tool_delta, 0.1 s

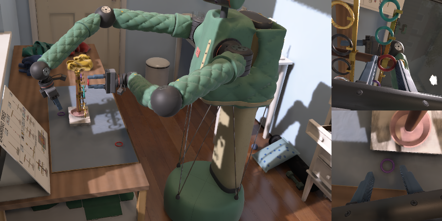R -468 907 1611, 29 94 18, 53 0 -85, 52. L -300 759 1594, -96 0 -27, 0 -100 0, 37. Base. Camera 973, 4 49 87, 100 -8 0

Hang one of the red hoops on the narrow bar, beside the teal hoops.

R500499500500500500500 L500500500500500500490 B500500500
